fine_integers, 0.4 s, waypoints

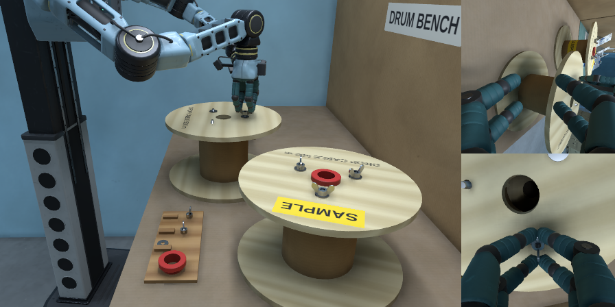R 518 -95 1012, 0 0 -100, 21 98 -1, 0, tips 19 -8 131, 19 6 131, -19 7 131, -19 -7 130. L 521 152 1004, 32 -78 -54, 10 -54 84, 38, tips 19 27 131, 19 -27 131, -19 -27 131, -19 27 131. Base. Camera 571 -1084 1299, -9 91 -40, 100 10 0
51760,-9455,101249,-3311,-31220,77,0,1864,-752,13053,1857,598,13116,-1857,709,13070,-1857,-661,13044,52105,15186,100436,21353,2963,2894,3763,1873,2676,13074,1857,-2707,13094,-1857,-2679,13118,-1857,2695,13084,0,0,0

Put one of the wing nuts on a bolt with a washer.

51491,-9268,102509,2362,-31335,-38,0,1864,459,12525,1857,-1330,12066,-1857,-1033,12129,-1857,1034,12122,52087,15177,100441,21307,2987,2868,3831,1873,2751,13074,1857,-2825,13066,-1857,-2755,13043,-1857,2686,13090,-51,-19,2
